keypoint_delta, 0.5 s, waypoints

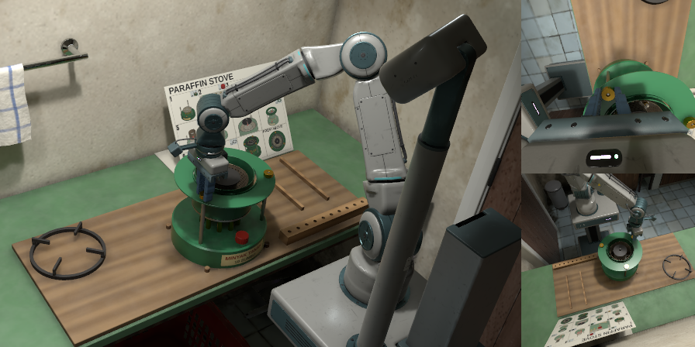R -17 1010 1314, -1 100 -1, -55 0 83, 23. Base. Camera 1253, 7 58 81, 99 -12 0

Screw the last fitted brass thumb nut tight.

R502499502457500503546501497 B500500500
